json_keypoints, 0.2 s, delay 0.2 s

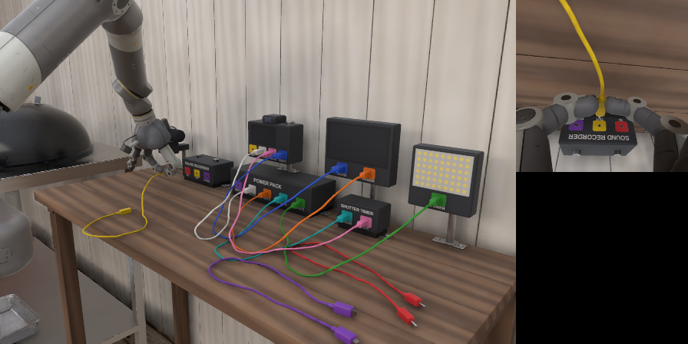R 650 277 63, 35 7 -93, -8 100 4, 6, tips 0 -16 157, 30 126 155, 0 13 160, -30 126 155. Base. Camera -51 -783 392, 70 67 -25, 69 -72 0
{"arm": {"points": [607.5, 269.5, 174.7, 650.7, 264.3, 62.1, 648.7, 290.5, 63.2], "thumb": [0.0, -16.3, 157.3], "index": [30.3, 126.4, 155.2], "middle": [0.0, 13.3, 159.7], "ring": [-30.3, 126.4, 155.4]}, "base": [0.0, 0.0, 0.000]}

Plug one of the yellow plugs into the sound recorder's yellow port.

{"arm": {"points": [663.9, 284.4, 146.5, 708.0, 279.3, 34.6, 707.6, 299.3, 35.3], "thumb": [0.0, -4.2, 150.2], "index": [30.3, 126.7, 155.0], "middle": [0.0, -6.7, 147.6], "ring": [-30.3, 126.6, 155.5]}}
